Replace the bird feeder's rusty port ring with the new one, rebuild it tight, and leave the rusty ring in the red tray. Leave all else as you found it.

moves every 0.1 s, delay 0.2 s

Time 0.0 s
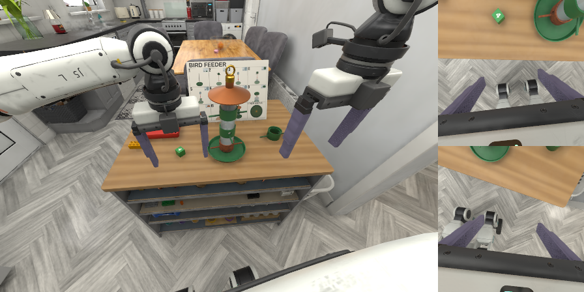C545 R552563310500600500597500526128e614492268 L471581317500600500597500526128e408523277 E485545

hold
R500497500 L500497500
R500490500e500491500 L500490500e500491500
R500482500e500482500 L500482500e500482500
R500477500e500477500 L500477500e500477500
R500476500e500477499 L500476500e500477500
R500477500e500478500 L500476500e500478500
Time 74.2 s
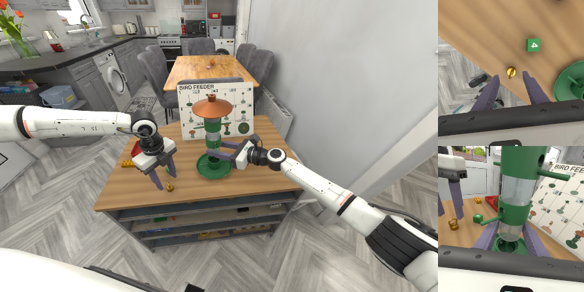C542 R490607366417526550552500586054e582578267 L447622332500600500555500583056e385532295 E516542

R500517500 L499519501
R500519500 L499521501500500500491
R500515499 L499520501
R499510499 L500517500
R499507500 L500509500
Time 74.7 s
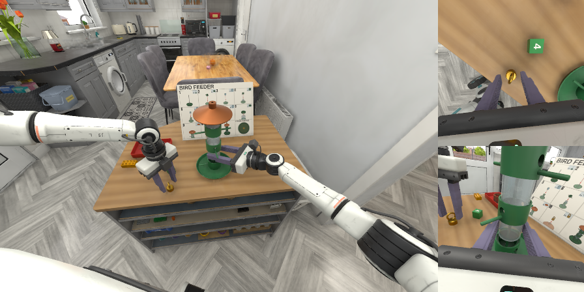C542 R490615366417526550552500586054e578582266 L447631332500600499555501583046e387536297 E516542

R500507500 Le503497502
L500500500
R501507499498500499500
hold
L500500501500500500469
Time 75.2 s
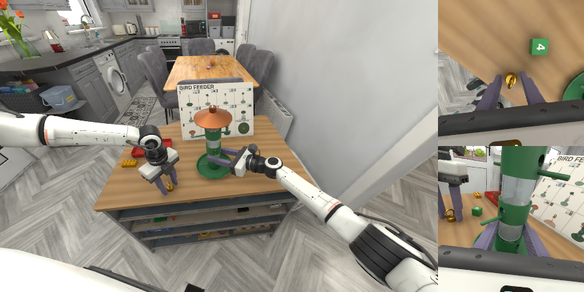C542 R490617366417524550552500586054e577584266 L447635333500600500555500583046e388536298 E516542

hold
hold
hold
hold
hold
hold
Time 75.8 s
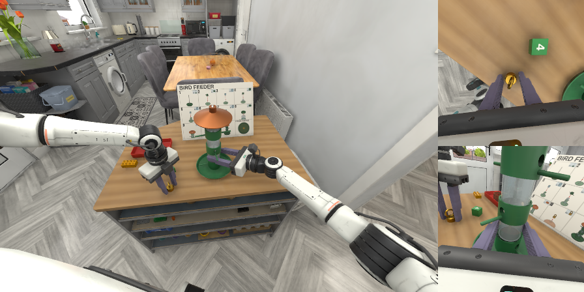C542 R490616366417524550552500586054e577584266 L447635333500600500555500583027e388536298 E516542

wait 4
L500501500
hold
hold
R500503498
R500500498
R500500498
R500502498
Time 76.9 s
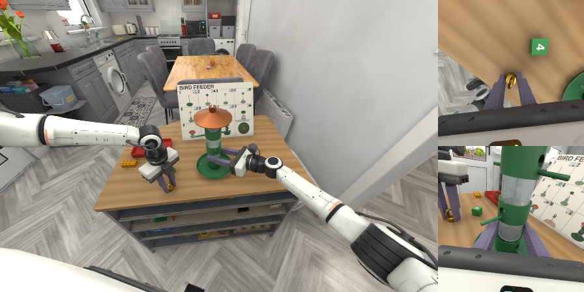C542 R490616366417525550552500585054e578583266 L447635333500600500555500583027e388536298 E516542

R500505498
R500503500
R499501500
hold
hold
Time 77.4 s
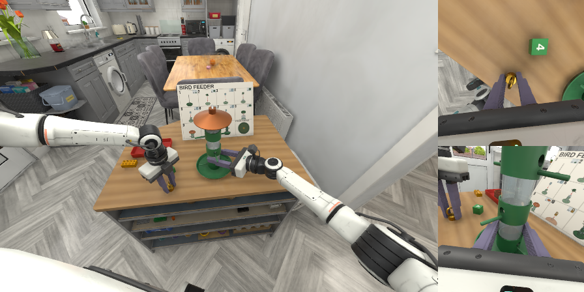C542 R490618365417526550552500585054e577584265 L447635333500600500555500583027e388536298 E516542

R500501500 L500492500
L500481500500498500500
L501466501500490500500
L501455500500480500500
L500449500500467500500
L499448500500457500500
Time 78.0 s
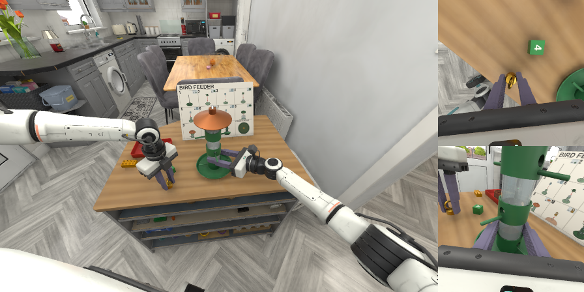C542 R490618365417526550552500586054e577584265 L447624333500600500546500589027e385532295 E516542

L500448500499454500500e497482494
L500447500499453500500e499480495
L500447500499453501500e502480497
L500448500500453501500
L500447500500452500500
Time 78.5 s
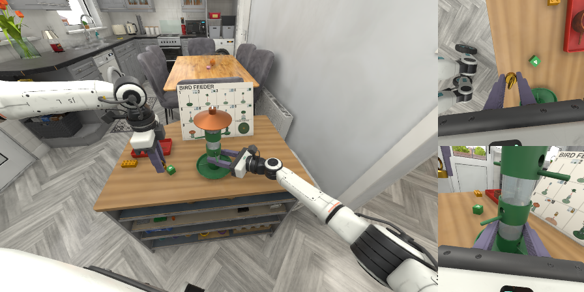C542 R490618365417526550552500586054e577584265 L447595333500600500467500594027e384522292 E516542

L501447501500452500500
L503448502499453500500
L506449504499453500500e515473502
L512451509500453501500
L520454514500453501500
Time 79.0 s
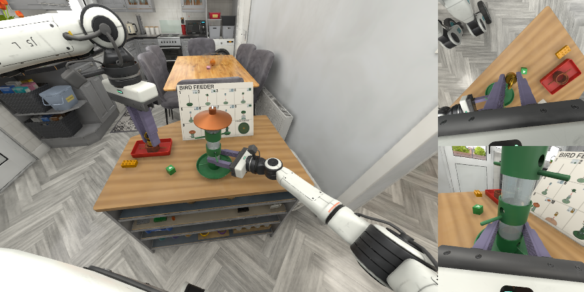C542 R490618365417526550552500586054e577584265 L448566333501600500406501533027e388511291 E516542

L529462520500452500500
L535471524500452500500
L539482527501453500500e547477513
L542490529501453500500e551482512
L543495531501453500500e554489513
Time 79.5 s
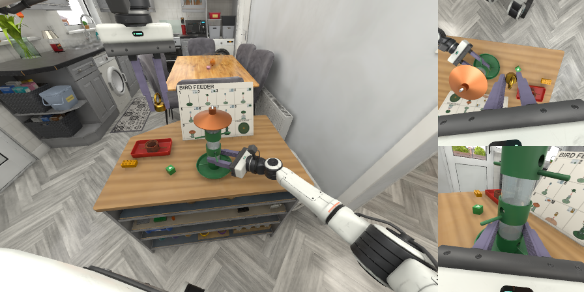C542 R490618365417525550552500586054e577584265 L462545343500600499416500446027e409497298 E516542

L544500531501453500500
L543501530501452500500
L539501528501454500500
L531501522501463500500
L521501515501473500500
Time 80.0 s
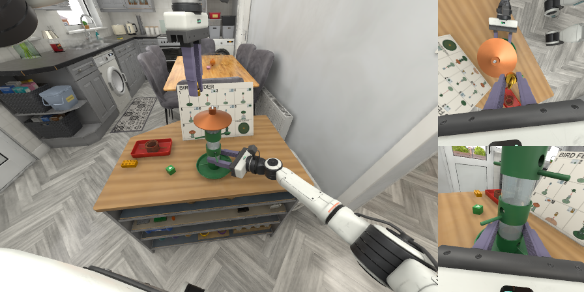C542 R490618365417525550552500586054e577584265 L486543359500600499489499401027e442496304 E516542

L510501508501486500500
hold
hold
L499500501500500500500
hold
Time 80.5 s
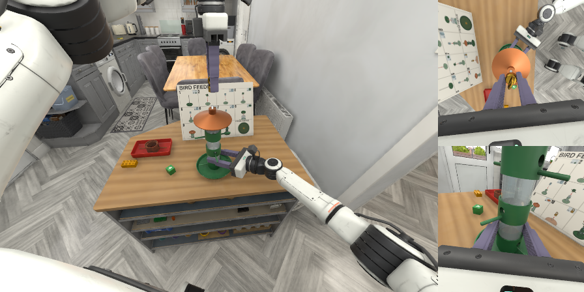C542 R490618365417525550552500586054e577584265 L493544364500600500522500402027e452499305 E516542

hold
L499504500500496500500
L499509499500492500500
L498513500500488500500
L498515500500486500500
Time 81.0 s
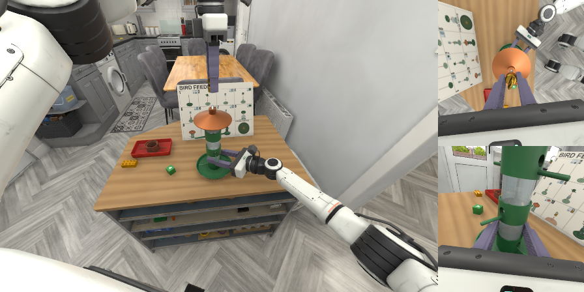C542 R490618365417525550552500586054e577584265 L493545364500600500526500404027e451499305 E516542

L499515500500484500500
L500514500500484499500
L500513500500487499500
L499511500500491500500
L500508500
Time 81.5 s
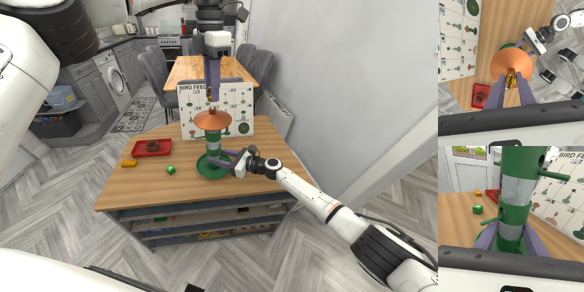C542 R490618365417525550552500586054e577584265 L492553364500600500552500414027e445500306 E516542

L500507500
L500507500
L500506500499503500500
L499504499499522500500
L499502499500542500500
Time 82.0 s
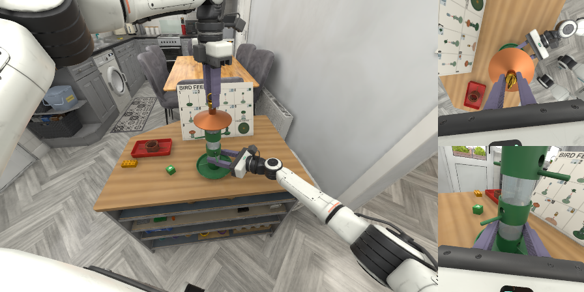C542 R490618365417525550552500586054e577584265 L493557364500600501556500417027e444501307 E516542

L499502499500552500500
L499502500500554501500
L498502500500554501500
L498502501500554500500
L498502501500554500500e499502501
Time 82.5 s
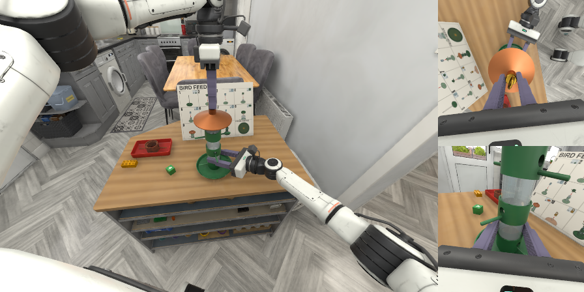C542 R490618365417525550552500586054e577584265 L493557364500600500478500402027e443503309 E516542

L499502501500554500500
L499502502501553500500
L499502502501553500500
L499502502500554500500
L500502502500554500500
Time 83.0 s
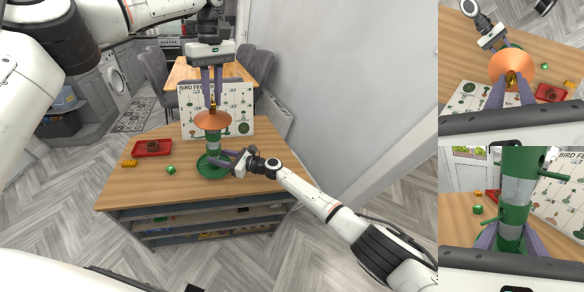C542 R490618365417526550552500586054e577584265 L493557363500600500406500466027e443505309 E516542

L500502502501554500500
L500502502501554499500
L501502502500554499500
L501502502500554500500
L501502502500554500500
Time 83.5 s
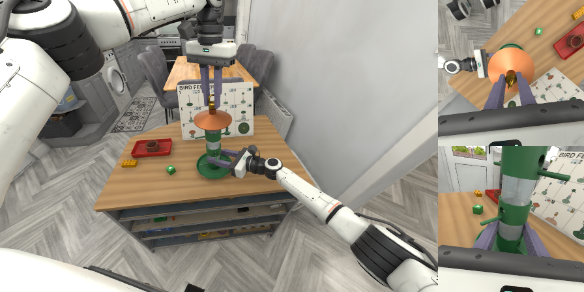C542 R490618365417525550552500585054e577584265 L492557364500600500421500561027e442507310 E516542

L501502501500554499500
L502502501500554499500
L502502501500554500500e500500499
L502502500500554500500
L502502500500554500500
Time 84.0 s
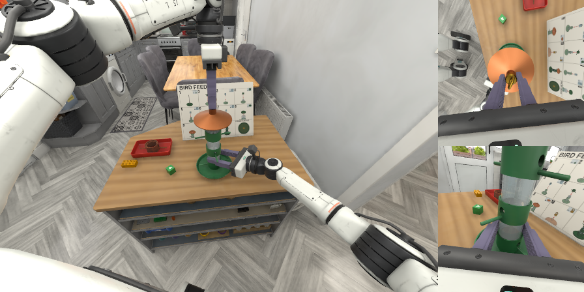C542 R490618365417525550552500585054e577584265 L492557364500600500509500600027e442508311 E516542

L502502500500554500500
L502502499500555500500
L502502499499555500500
L501502499499554500500
L501502499499554500500
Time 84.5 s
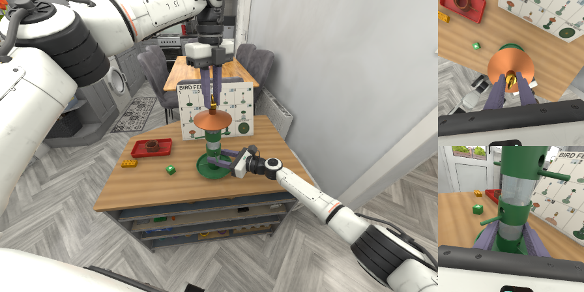C542 R490618365417525550552500586054e577584265 L492558364500600501589500546027e442510311 E516542

L501502498499550500500
L500502498499532500500
hold
hold
L500502499499501500500
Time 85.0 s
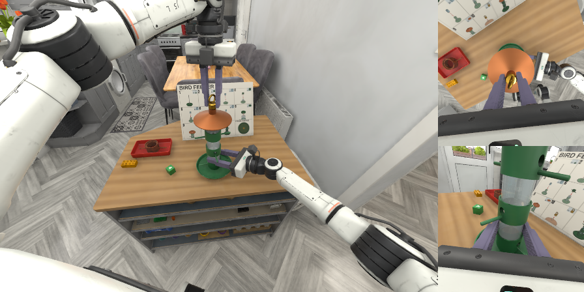C542 R490618365417525550552500586054e577584265 L492558364500600501596500471027e442511312 E516542

hold
hold
L500500500500500500500
hold
hold
hold
L500500500500500500514
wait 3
L500500500500499500500
L499501500500483500500
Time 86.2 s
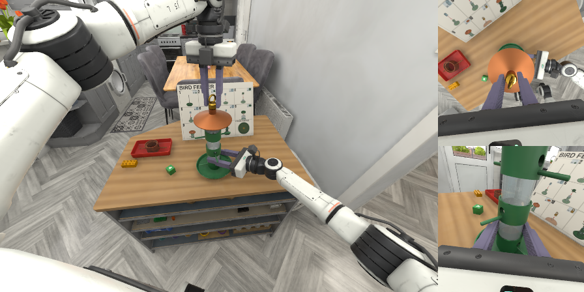C542 R490618365417526550552500586054e577584265 L493558364500600501595500470041e442511312 E516542

L499502499499462500500
L500501499499451500500
L500501500500449500500
L500500500500449500500
L500500500500449500500
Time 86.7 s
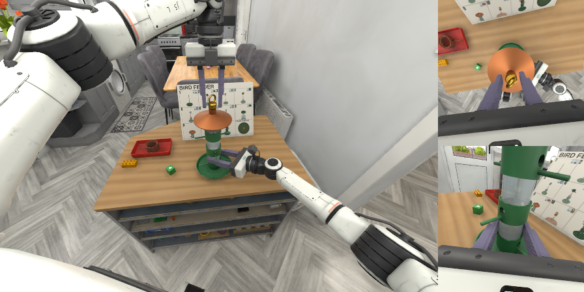C542 R490618365417526550552500586054e577584265 L492558364500600500597500526041e442510312 E516542

L500500500500449500500
L500500500500449500500
L500500500500449500500
L500501500500449500500
L500501500500449500500e499495498
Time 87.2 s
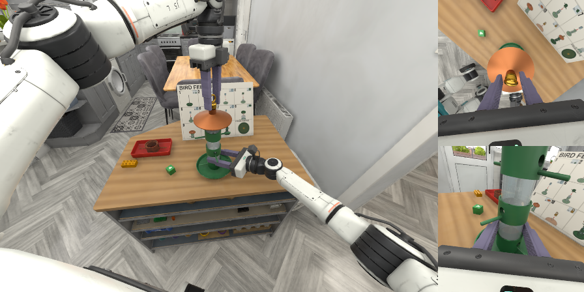C542 R490618365417526550552500586054e577584265 L492558364500600500534500594041e442510311 E516542

L500500500500449500500
L500499500500449500500
L500500501500449500500
L500501501500449500500
L500500500500449500500
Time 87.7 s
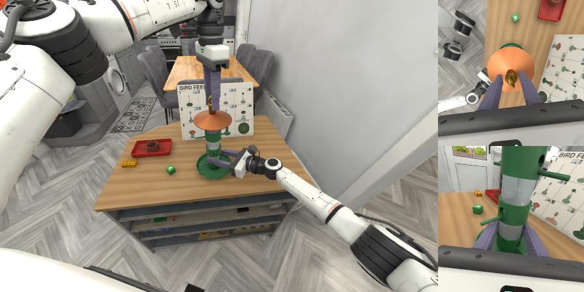C542 R490618365417526550552500586054e577584265 L492558364500600500442500581041e442508311 E516542

L500500500501448500500
L500500500501448500500
L500500500500449500500
L500500500500449500500
L500500500500449500500e502494497
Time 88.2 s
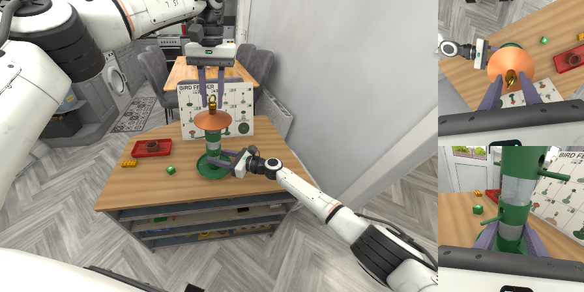C542 R490618365417526550552500586054e577584265 L492558364500600500400500497041e442507310 E516542

L500500500500449500500
L500500501500449500500
L500500500500449500500
L500501500500449500500
L500500500500449500475
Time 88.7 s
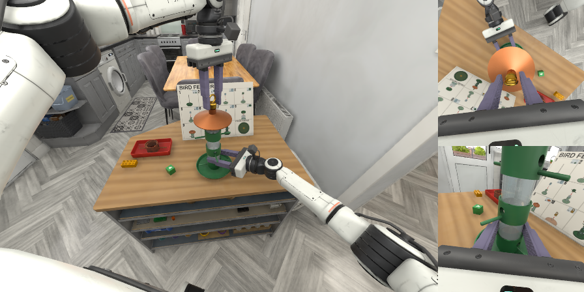C542 R490618365417526550552500586054e577584265 L492558364500600500446500416041e443504309 E516542

L500500500500449500500
L500500500500450500500
L500500500500464499500
L500500500500482499500
L500500500500493500500
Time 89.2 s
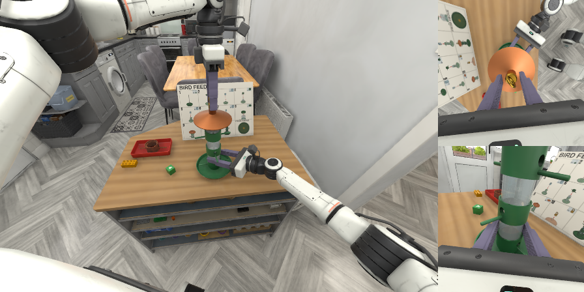C542 R490618365417526550552500586054e577584265 L492558364500600500535500406027e443502308 E516542

L500500500500500500500
L500500500500518500500
L500500500500540500500
L500500500500552500500
L500500500500554500500e500502502
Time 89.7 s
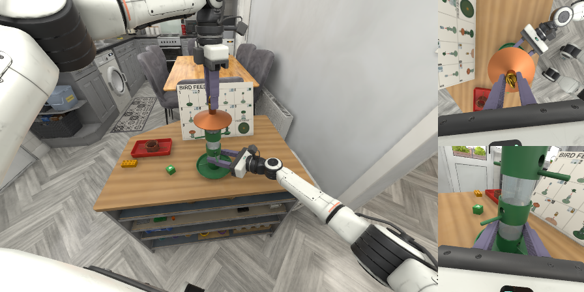C542 R490618365417526550552500586054e577584265 L492558364500600500526500403027e443503308 E516542

L500500500500554500500
L500500500500554500500
L500500500500554500500
L500500500500554500500
L500500500500554500500
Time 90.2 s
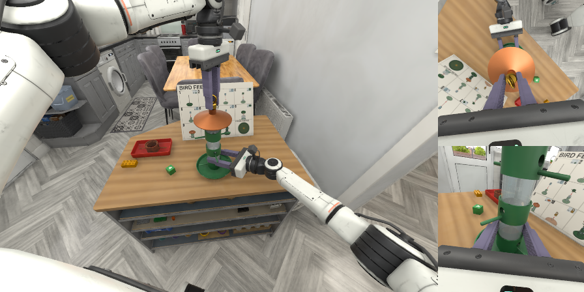C542 R490618365417526550552500586054e577584265 L492558364500600500432500427027e442505310 E516542

L500500500500554500500
L500500500500554500500
L500500500500554500500
L500500500500554500500
L500500500500554500500
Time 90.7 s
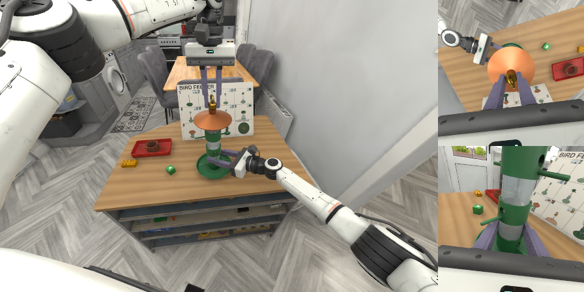C542 R490618365417526550552500586054e577584265 L492558364500600500402500520027e442507311 E516542

L500500500500554500500e499500499
L500500500500554500500
L500500500500554500500
L500500500500554500500
L500500500500555500500
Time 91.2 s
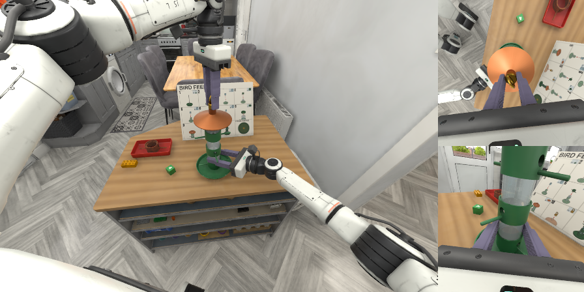C542 R490618365417526550552500586054e577584265 L492558364500600500466500594027e442509311 E516542

L500500500500555500500
L500500500500554500500
L500500500500554500500
L500500500500554500500
L500500500500554500500
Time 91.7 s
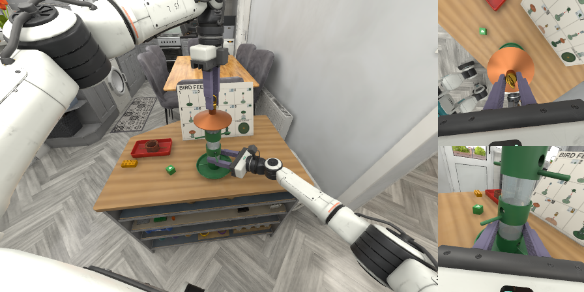C542 R490618365417526550552500586054e577584265 L492558364500600500563500578027e442510312 E516542

L500500500500554500500
L500500500500554500514
L500500500500554500500
L500500500500553500500
L500500500500536500500
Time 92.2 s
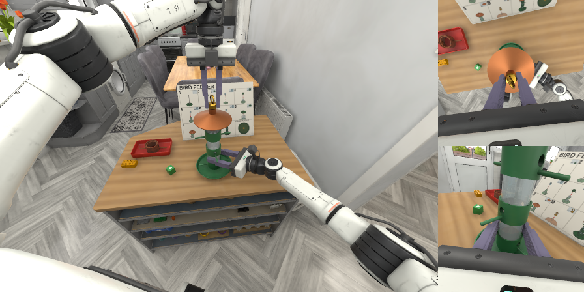C542 R490618365417525550552500586054e577584265 L492558364500600500599500487027e442512312 E516542

L500500501500514500500
hold
L500501500
hold
hold
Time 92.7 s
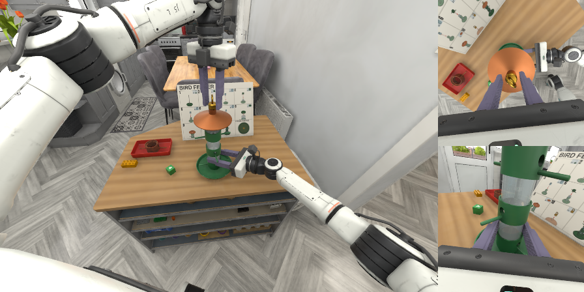C542 R490618365417526550552500586054e577584265 L492558364500600500585500447041e442512312 E516542

hold
L500500500500478500500e501496499
L500500500500455500500
L500500501500447500500
L500500501500447500500
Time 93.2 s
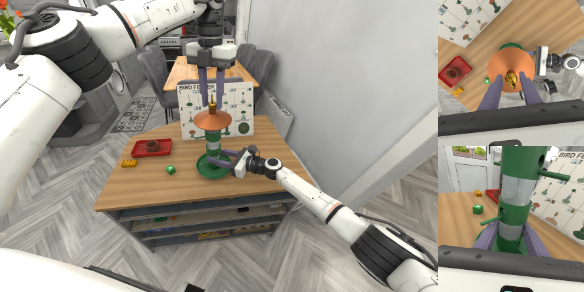C542 R490618365417525550552500586054e577584265 L492558364500600500597501478041e442511312 E516542

L500500500500447500500
L500500500500446499500
L500500500500446499500
L500500500500447500500
L500500500500447500500e501495499
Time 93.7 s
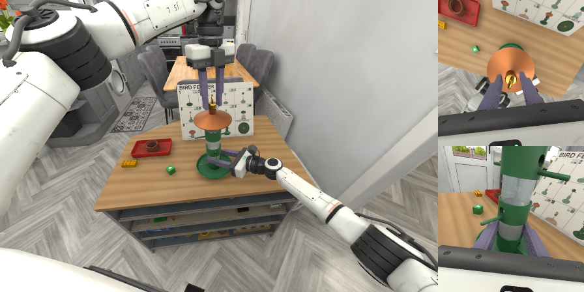C542 R490618365417526550552500586054e577584265 L492558364500600500571500571041e442511312 E516542

L500500500500447500500
L500500500500447500500
L500500501500446500500
L500500501500446499500
L500500500500447499500
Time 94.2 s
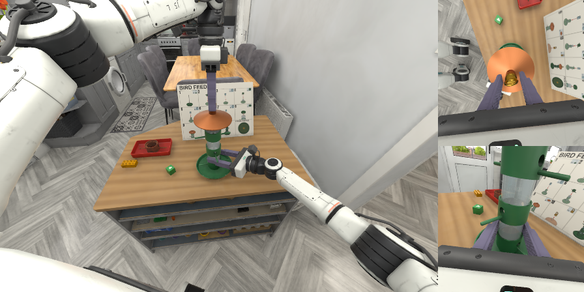C542 R490618365417526550552500586054e577584265 L492558364499600500478500597041e442509311 E516542

L500500500500447500500
L500500500500447500500
L500501500500447500500e500494498
L500501500500446500500
L500500500500446500500
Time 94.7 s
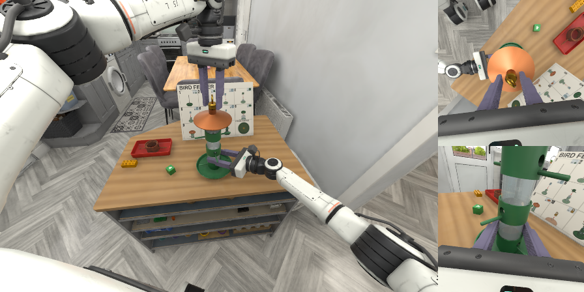C542 R490618365417526550552500586054e577584265 L492558364500600500406500533041e442507310 E516542

L500500500500447500500
L500500500500447500500
L500500501500447500500
L500500501500447500500
L500500500500446500500
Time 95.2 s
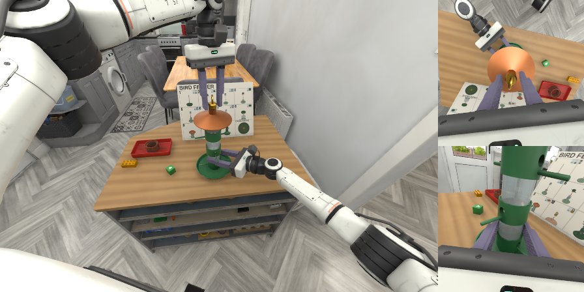C542 R490618365417526550552500586054e577584265 L492558364500600500422500438041e442505310 E516542

L500500500500446500500
L500500500499447500474
L500500500499447500500e504495497
L500500500500450500500
L500500500500466500500
